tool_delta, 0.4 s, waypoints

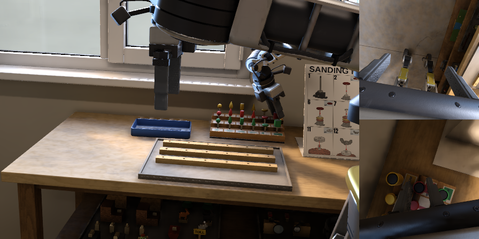R 354 420 1555, 44 88 19, 40 0 -92, 29. L -13 188 794, 0 100 0, 16 0 99, 110. Base. Camera 502, 1 28 96, 100 -4 0

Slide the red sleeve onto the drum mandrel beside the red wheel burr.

R505500491500500500500 L500500500 B500500500
